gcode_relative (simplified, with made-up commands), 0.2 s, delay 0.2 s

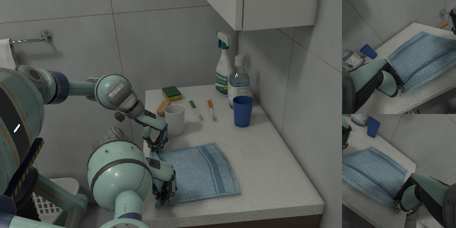R 430 5 892, 0 1 -100, 100 6 0, 0, tips 15 36 125, 21 51 126, 6 49 125, -13 47 122. L 415 219 893, -7 -1 -100, -100 -6 7, 0, tips 17 -37 125, 21 -52 126, 9 -52 126, -12 -47 122. Camera 463 -610 1479, 1 87 -49, 100 -5 -7

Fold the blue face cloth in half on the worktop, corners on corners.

G4 P0
